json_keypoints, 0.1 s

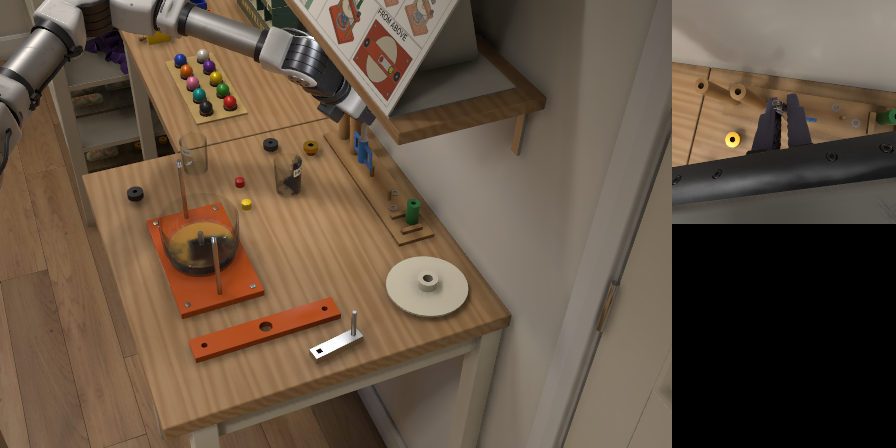R 914 102 144, 60 23 -77, 35 -94 0, 9. Base. Camera 347 -1037 1028, 30 68 -67, 92 -40 2
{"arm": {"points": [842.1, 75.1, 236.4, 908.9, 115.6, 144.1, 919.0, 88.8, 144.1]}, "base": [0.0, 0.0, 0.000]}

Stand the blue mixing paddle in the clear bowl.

{"arm": {"points": [802.5, 93.9, 238.4, 870.7, 130.4, 146.1, 877.8, 111.4, 146.1]}}
